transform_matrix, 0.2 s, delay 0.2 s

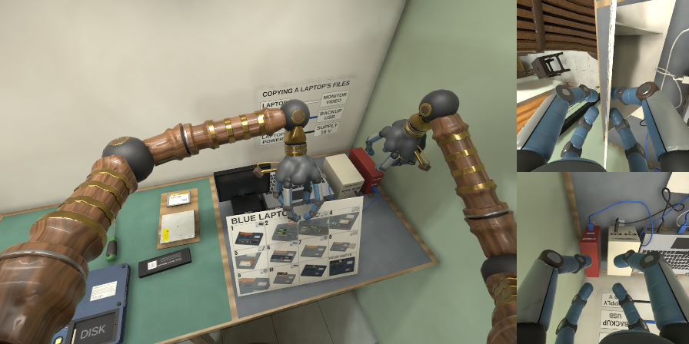R 745 -451 262, 33 2 -94, 47 86 18, 60, tips 0 -40 179, 39 0 179, 0 40 179, -40 0 179. L 510 -122 260, -49 -10 -87, 46 82 -35, 33, tips 0 29 178, 24 0 178, 0 -24 178, -28 0 178. Base. Camera 118 -3 863, 68 0 -73, 0 -100 0
right matrix: -0.818 0.473 0.329 0.745 0.507 0.862 0.021 -0.451 -0.273 0.183 -0.944 0.262; gripper: 0.060; thumb: 0.000 -0.040 0.179; index: 0.039 0.000 0.179; middle: 0.000 0.040 0.179; ring: -0.040 0.000 0.179
left matrix: -0.742 0.456 -0.491 0.510 0.568 0.817 -0.100 -0.122 0.355 -0.354 -0.865 0.260; gripper: 0.033; thumb: 0.000 0.029 0.178; index: 0.024 0.000 0.178; middle: 0.000 -0.024 0.178; ring: -0.028 0.000 0.178
base: 0.000 0.000 0.000

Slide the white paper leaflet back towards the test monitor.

right thumb: 0.000 -0.039 0.179; middle: 0.000 0.041 0.179; ring: -0.039 0.000 0.179
left matrix: -0.742 0.456 -0.492 0.529 0.568 0.817 -0.101 -0.118 0.356 -0.354 -0.865 0.279; gripper: 0.051; thumb: 0.000 0.036 0.178; index: 0.036 0.000 0.179; middle: 0.000 -0.036 0.179; ring: -0.036 0.000 0.179
